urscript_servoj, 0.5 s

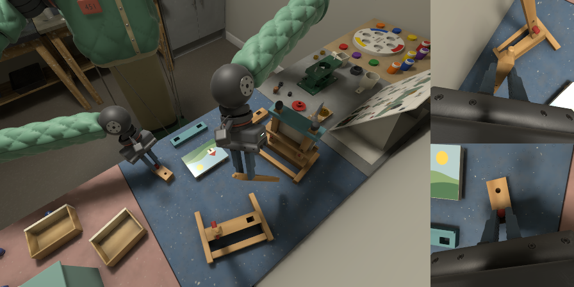R joints 65 41 -89 125 -135 74 56, 630 -27 47, 36 23 -91, 53 -85 -1, 13. L joints 90 49 -94 109 -121 68 11, 858 201 232, 55 -6 -83, -70 -57 -43, 21. Torso joints 720. Camera 1037 70 691, -52 17 -83, 38 92 -4
servoj([1.1367, 0.7128, -1.5474, 2.1843, -2.3517, 1.2833, 0.9772]) # right
rq_move(226) # right
servoj([1.5681, 0.8563, -1.6379, 1.9081, -2.1123, 1.1790, 0.1887]) # left
rq_move(206) # left
set_torso([0.720])

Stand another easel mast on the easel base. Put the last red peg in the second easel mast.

rq_move(254) # right
servoj([1.5315, 0.8284, -1.5563, 1.8544, -2.1649, 1.1836, 0.5127]) # left
rq_move(255) # left
